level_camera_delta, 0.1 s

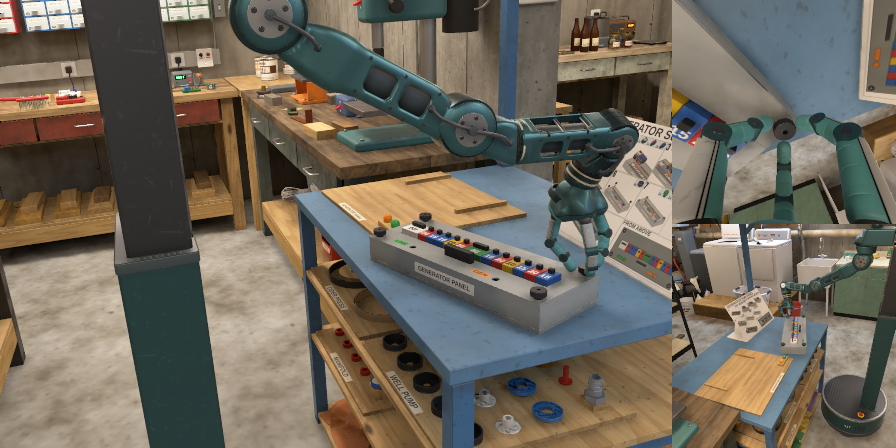R 420 494 1087, 16 98 -10, 82 -19 -55, 32, tips 0 -24 152, 22 12 152, -21 12 152. Base. Camera 576, -2 34 94, 100 6 0

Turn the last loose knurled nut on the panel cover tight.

R500500500500444500501t500499500i500500500m500500500
